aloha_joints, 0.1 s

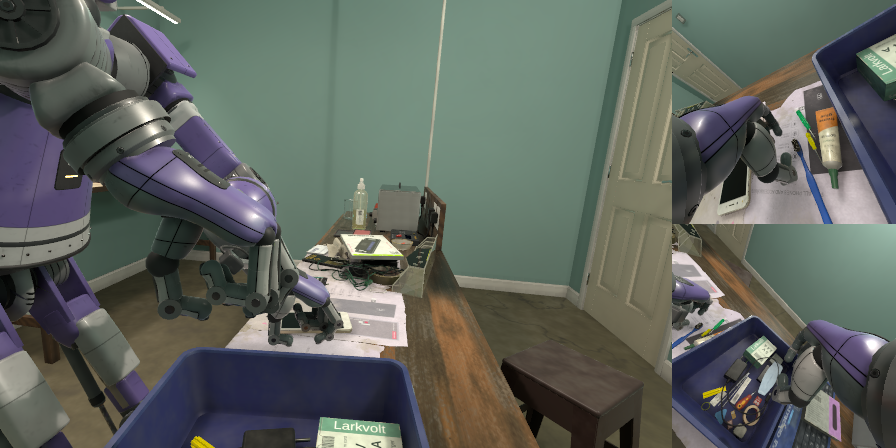R joints 45 70 -24 116 64 -61 14, 477 -302 192, 0 0 -100, 94 34 0, 12, tips 17 28 107, 17 66 108, 6 44 74, -10 40 66. L joints 67 5 -76 85 6 -95 93, 482 -56 33, 0 0 -100, -93 -38 0, 19, tips 17 -23 106, 17 -70 108, 6 -44 74, -10 -40 66. Torso joints 454. Base. Camera 598 -549 329, -15 97 -20, 99 16 5
[1.164, 0.084, -1.333, 1.489, 0.103, -1.662, 1.628, 0.19, 0.017, -0.023, 0.106, 0.017, -0.070, 0.108, 0.006, -0.044, 0.074, -0.010, -0.040, 0.066, 0.786, 1.220, -0.418, 2.020, 1.116, -1.065, 0.251, 0.12, 0.017, 0.028, 0.107, 0.017, 0.066, 0.108, 0.006, 0.044, 0.074, -0.010, 0.040, 0.066, 0.454, 0.000, 0.000, 0.000]

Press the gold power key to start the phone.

[1.175, 0.119, -1.326, 1.620, 0.126, -1.766, 1.629, 0.19, 0.017, -0.023, 0.106, 0.017, -0.070, 0.108, 0.006, -0.043, 0.073, -0.010, -0.040, 0.065, 0.786, 1.218, -0.419, 2.017, 1.116, -1.065, 0.249, 0.12, 0.017, 0.028, 0.107, 0.017, 0.066, 0.108, 0.006, 0.043, 0.074, -0.010, 0.040, 0.066, 0.454, 0.000, 0.000, 0.000]
